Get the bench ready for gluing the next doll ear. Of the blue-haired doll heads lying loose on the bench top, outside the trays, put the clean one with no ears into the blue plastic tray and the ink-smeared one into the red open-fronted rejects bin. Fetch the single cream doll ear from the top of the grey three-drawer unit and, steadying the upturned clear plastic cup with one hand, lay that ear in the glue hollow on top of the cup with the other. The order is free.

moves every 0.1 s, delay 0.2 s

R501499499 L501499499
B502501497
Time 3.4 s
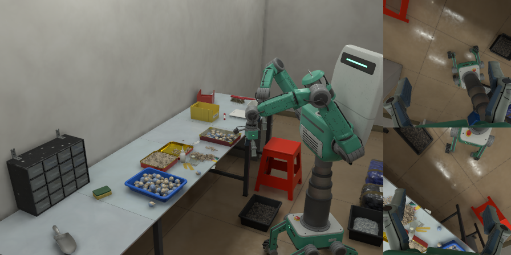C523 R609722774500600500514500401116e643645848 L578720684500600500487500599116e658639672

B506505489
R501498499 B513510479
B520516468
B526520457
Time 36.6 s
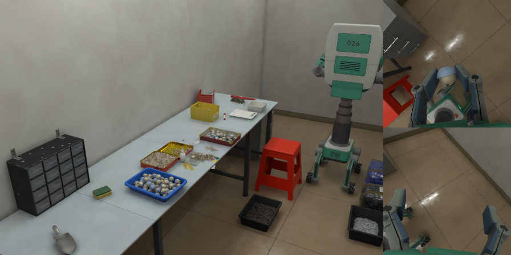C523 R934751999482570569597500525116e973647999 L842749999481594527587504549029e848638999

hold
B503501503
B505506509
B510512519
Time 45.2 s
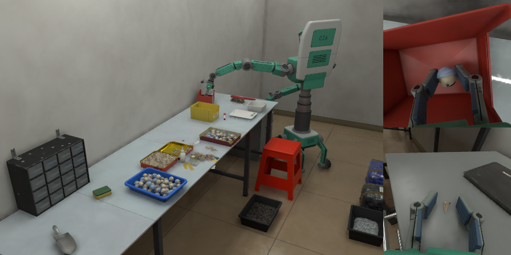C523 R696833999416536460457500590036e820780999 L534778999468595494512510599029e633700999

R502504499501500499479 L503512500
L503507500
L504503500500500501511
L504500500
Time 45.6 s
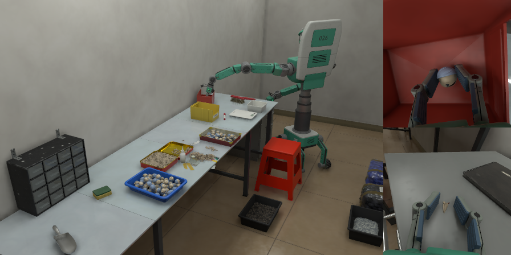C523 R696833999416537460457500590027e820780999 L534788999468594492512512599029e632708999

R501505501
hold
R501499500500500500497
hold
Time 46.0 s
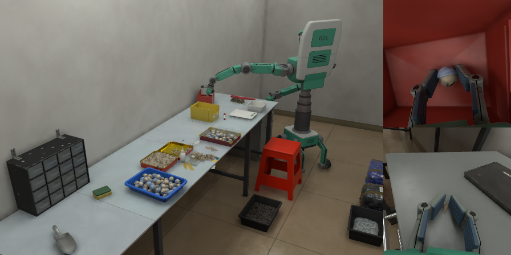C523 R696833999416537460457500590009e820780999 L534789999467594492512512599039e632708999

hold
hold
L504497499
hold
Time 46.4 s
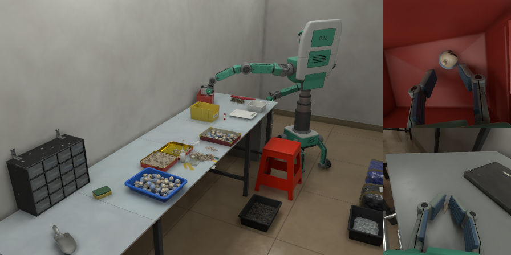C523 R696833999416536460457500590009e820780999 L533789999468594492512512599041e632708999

hold
hold
hold
hold
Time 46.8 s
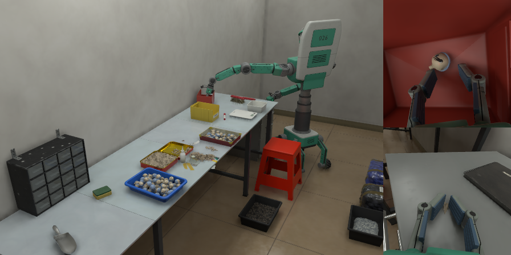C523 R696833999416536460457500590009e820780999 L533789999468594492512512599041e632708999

hold
hold
hold
hold
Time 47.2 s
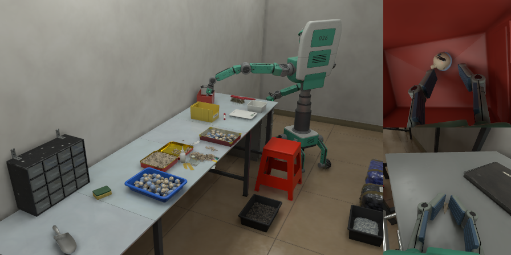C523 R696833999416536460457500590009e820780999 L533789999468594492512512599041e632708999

hold
hold
hold
hold
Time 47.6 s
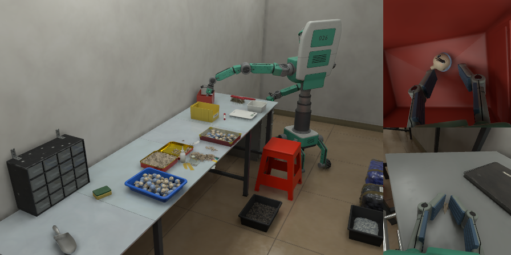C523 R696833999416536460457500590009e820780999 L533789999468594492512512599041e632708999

L504496500
R501497499 L504494500
R501495499 L505490500
R501490500 L505482499
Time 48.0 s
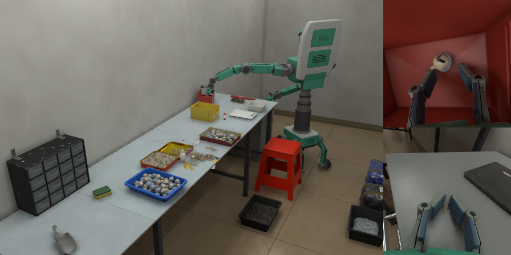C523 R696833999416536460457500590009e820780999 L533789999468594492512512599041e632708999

R501485500 L505474500
R501478500 L504466500
R501473500 L504460500
R501470500 L504455500
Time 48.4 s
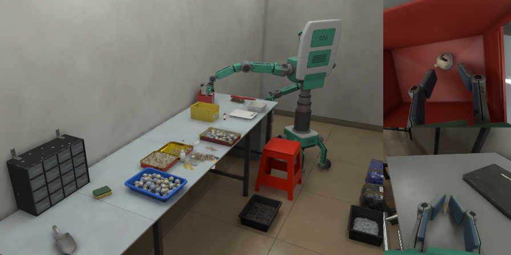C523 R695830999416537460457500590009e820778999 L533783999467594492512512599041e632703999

R501472499 L505453500
R501479499 L508454500
R501485499 L511457501
L514461500
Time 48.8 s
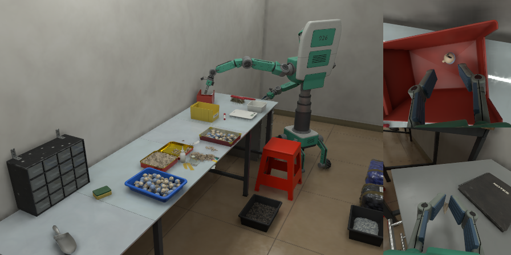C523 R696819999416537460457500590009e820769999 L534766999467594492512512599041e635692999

L516467500
L515477500
L512485500
R501498500 L507493500
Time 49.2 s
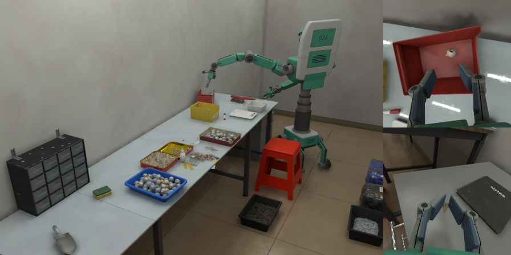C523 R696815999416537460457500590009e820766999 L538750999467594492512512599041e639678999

hold
hold
hold
hold
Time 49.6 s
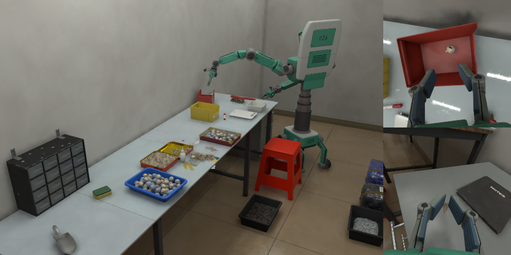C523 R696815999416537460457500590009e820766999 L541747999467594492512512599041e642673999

hold
L502497499
L501497499
hold
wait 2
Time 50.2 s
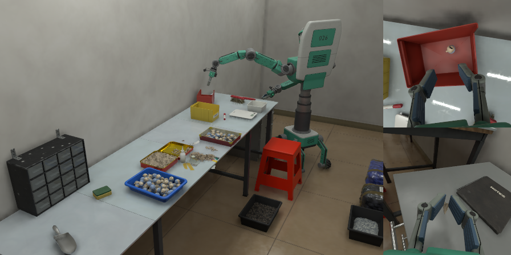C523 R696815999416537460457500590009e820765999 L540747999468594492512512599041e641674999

R503496502 L508498504501499499518
R506493506 L515499510502498498500
R510490513500501500500 L525499518503496497500
R514487519500502500500e512491512 L534499526505494495500
R517483523e515489515 L541498532506492494500
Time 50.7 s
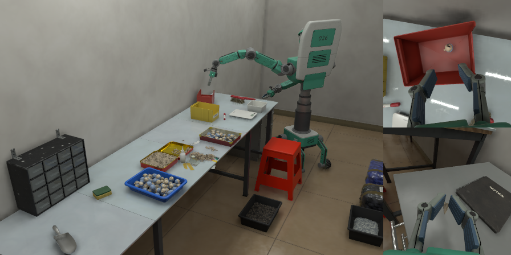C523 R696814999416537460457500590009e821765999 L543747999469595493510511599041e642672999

R518482525500501500500e517487516 L545499535507491493500
R519482525500502500500e517486516 L546501536507491492500
R519482525500502500500e518486514 L545501536507492492500
R518482526e518486513 L545501536508492492500
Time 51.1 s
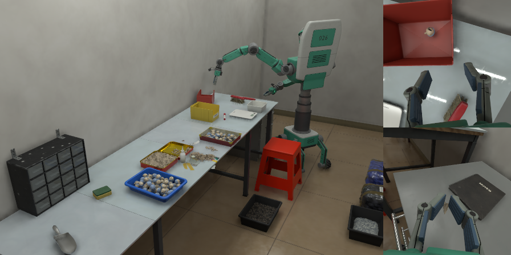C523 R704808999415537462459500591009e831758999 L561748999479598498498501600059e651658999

R518482526500501500500e518489511 L546500537508492492500
R518482525500502499500e519488511 L546500536508491492500
R519482525500502499500 L545500537507491492500
R518482525500502500500 L545500536507492492500
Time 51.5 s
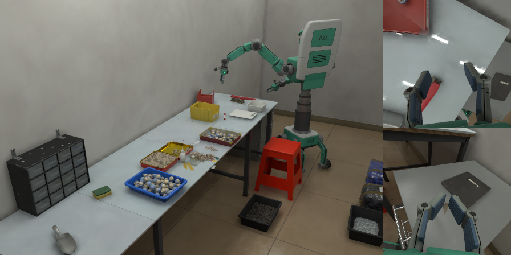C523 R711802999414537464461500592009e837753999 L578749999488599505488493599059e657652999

R518482525 L545500536507492492500
R518481525501502500500 L545500536508491492500e509492503
R519482525 L545500537508491492500e508493502
R518482525500502500500 L545500536508492492500
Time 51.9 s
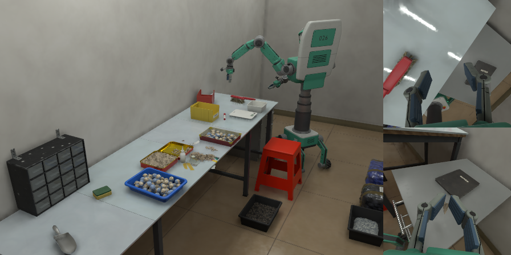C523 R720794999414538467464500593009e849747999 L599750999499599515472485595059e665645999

R519483525 L545500536507492493500
R518482525500502500500 L545500536507492493500
R518482525 L545500536508491492500
R518481525500502500500e517493502 L545499536508491492500
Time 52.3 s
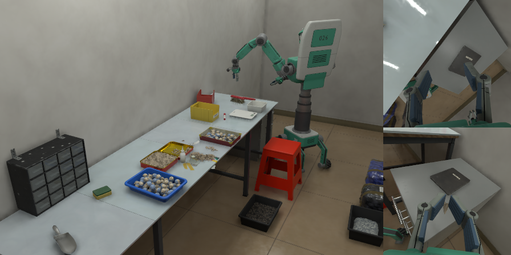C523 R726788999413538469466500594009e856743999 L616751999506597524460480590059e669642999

R519482525e517494501 L545499536508492492500
R519483525500502499500e516493501 L545500536507492493500
R518482526 L545500536507492493500
R518482525501502500500 L545500536508491492500
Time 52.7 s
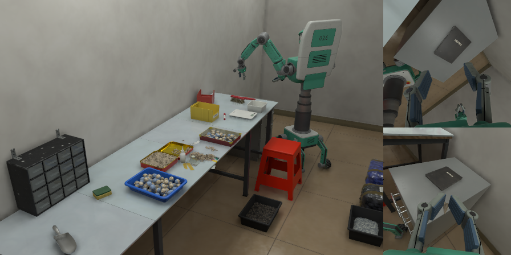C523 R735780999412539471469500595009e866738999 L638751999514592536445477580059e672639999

R518481526 L544499536508491492500
R519482525500502500500 L544500536508492493500
R519482526 L544500536508492493500
R518482525500502500500 L545500536508491492500
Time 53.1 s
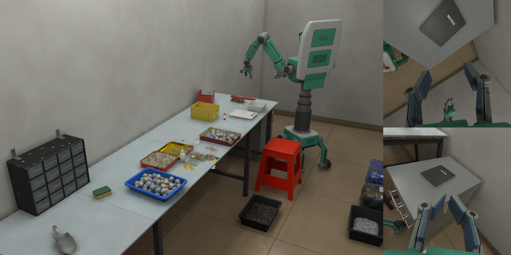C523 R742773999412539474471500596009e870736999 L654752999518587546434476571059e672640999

R518482524e510495499 L544499536508491492500
R519482525500502499500e509496499 L544499536508492493500
R518482525 L544500537508492493500
R518482525500502500500 L545500536508492492500
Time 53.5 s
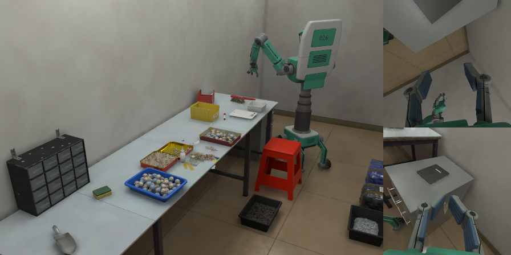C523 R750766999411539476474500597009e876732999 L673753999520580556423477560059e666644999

R518482525500502500500 L544500536508491492500
R517484523 L543499536508491493500e471548528
R515485520501501500500 L542499536508491493500e479547536
R511489514 L543499537509491492500e488544542
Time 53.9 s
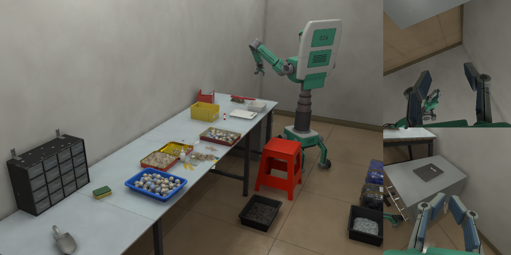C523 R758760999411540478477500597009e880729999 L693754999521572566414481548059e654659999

R507492509500501500500 L543499537509491492500e497541546
R503496503 L543499537508491492500
R502497501 L543499537508492492500
R501498499 L544500537509492493500
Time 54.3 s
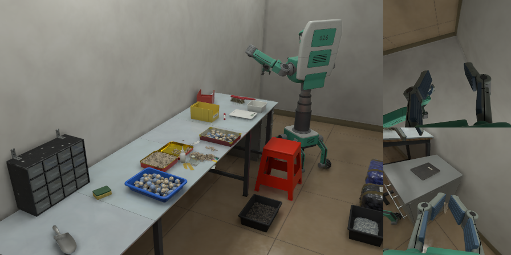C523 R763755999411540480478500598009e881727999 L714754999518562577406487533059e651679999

L543500536509491493500
L540500534508492493500
L535500530507493494500
L525499522505495495500
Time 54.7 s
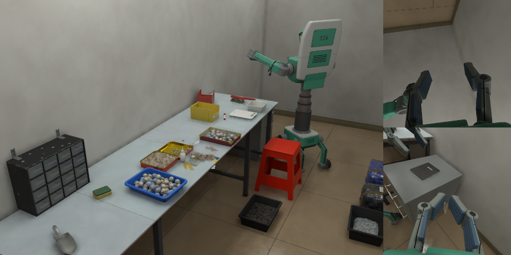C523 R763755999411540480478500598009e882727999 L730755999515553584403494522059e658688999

L516499513504496497500
L506499506
hold
hold
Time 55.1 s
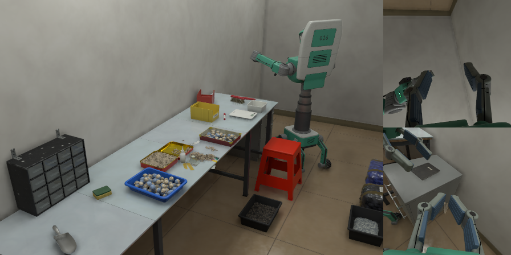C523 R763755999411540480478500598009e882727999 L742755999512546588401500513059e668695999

hold
hold
L500498499
R499498498
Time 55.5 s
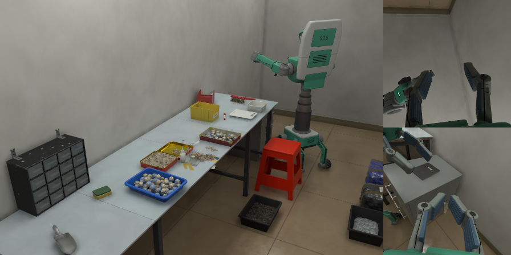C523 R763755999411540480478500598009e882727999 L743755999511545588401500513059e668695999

hold
hold
R499499498
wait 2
B499498498
B496494491
B492487481
B487480470
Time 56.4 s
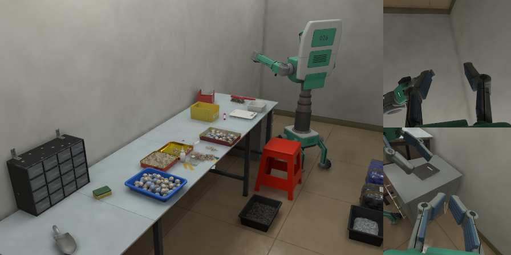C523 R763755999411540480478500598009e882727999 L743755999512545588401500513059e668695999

B482473460
B477467450
B473462442
B470458435
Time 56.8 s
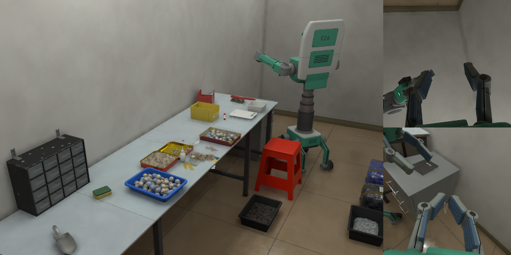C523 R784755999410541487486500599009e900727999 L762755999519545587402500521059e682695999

B468455429
B465452424
B463450420
B462449419
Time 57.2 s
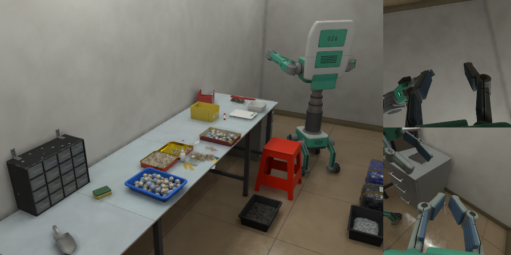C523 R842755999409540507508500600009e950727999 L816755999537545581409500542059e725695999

B461448418
B461448418
B463449420
B465452425
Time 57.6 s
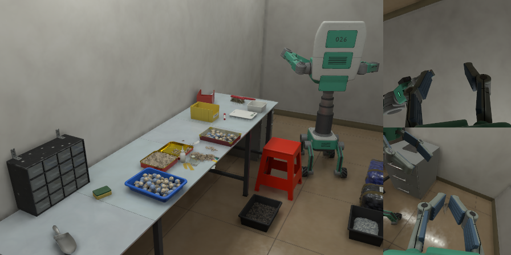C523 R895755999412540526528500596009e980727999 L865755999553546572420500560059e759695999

B468455430
B471460436
R496497500 B474464442
B478469451
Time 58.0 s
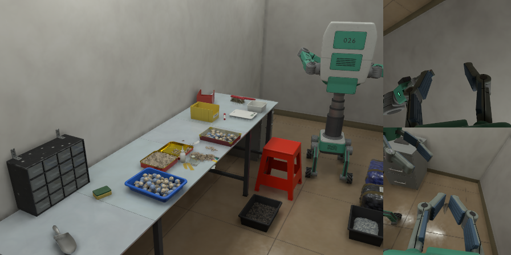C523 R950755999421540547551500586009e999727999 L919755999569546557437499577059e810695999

B483474461
B487481471
B492488481
B496494491
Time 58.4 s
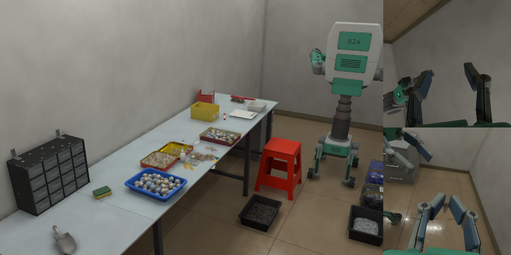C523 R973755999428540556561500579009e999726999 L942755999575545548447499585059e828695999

hold
hold
hold
hold
